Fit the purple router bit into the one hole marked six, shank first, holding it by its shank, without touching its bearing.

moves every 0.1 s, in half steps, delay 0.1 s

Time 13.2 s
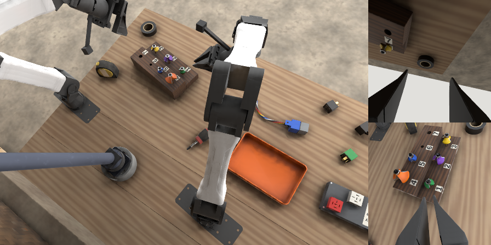C567 R487670372430570513525506597014 L423667405532587538417506556075

R446512545509482504500
R463510524
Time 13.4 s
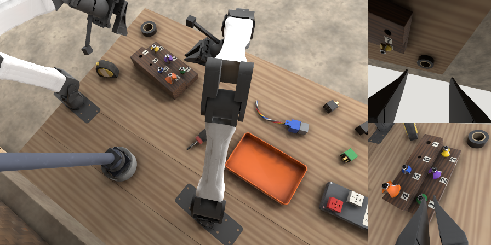C567 R480671379427568511518502598014 L423667405532587538417506556075

hold
R491502504
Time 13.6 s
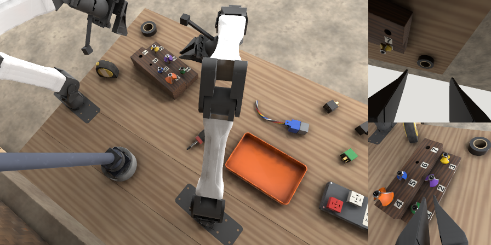C567 R477672382427567510514500599014 L423667405532587538417506556075

R496502501500498502500
R498502501
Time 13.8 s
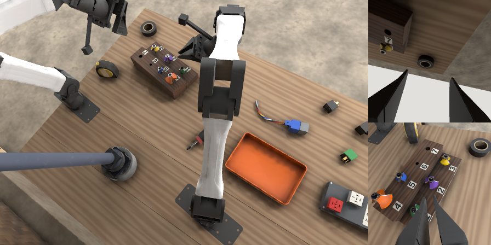C567 R476672382427567510513500599014 L423667405532587538417506556075

hold
R498500501500500502500
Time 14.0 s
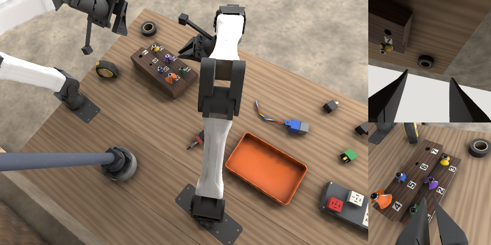C567 R476672382427567509513500599014 L423667405532587538417506556075

R495506503
R489518504497498503500
